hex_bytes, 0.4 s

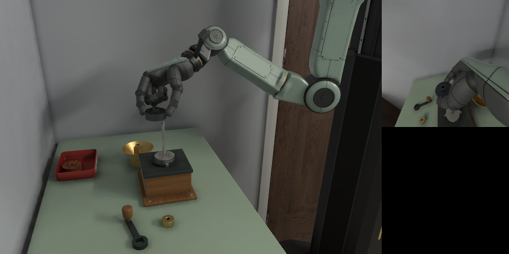R -89 273 775, -11 69 -71, -99 0 15, 30, tips 19 22 148, 19 88 150, 8 54 76, -13 52 68. Camera 504, 0 38 92, 100 0 0

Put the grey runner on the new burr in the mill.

75A7547D17A1802843DFB800800800800800800800800800800800800
